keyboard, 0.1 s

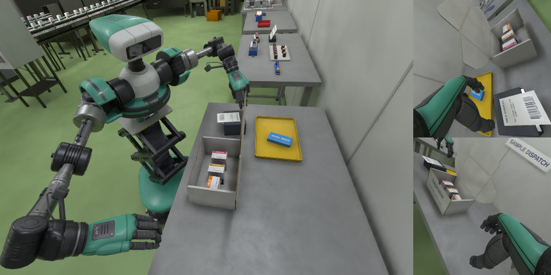R -206 494 181, 20 98 8, 93 -21 31, 68, tips 15 5 125, 21 88 125, 4 88 125, -12 89 122, -27 89 109. L 111 507 785, 16 99 5, -31 1 95, 74, tips 15 -3 125, 24 -91 126, 6 -91 125, -10 -41 66, -21 -39 59. Base. Camera 684, -5 68 73, 100 8 0

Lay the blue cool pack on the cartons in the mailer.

R> x1 L> d20 f5 s9 e4 x1
